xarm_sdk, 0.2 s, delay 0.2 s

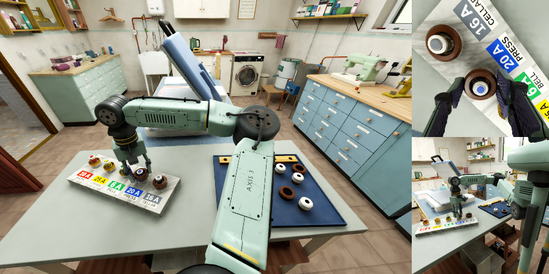R 600 234 77, 0 0 -100, -48 88 0, 49. Base. Camera 243 -1 503, 80 -1 -60, -1 -100 0
arm.set_servo_cartesian([599.6, 234.2, 76.9, 179.9, -0.1, -151.1])
arm.set_gripper_position(345)
base.move(0.0, 0.0, 0.0)

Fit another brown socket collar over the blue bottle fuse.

arm.set_servo_cartesian([599.9, 234.8, 66.3, 180.0, 0.0, -151.0])
arm.set_gripper_position(319)
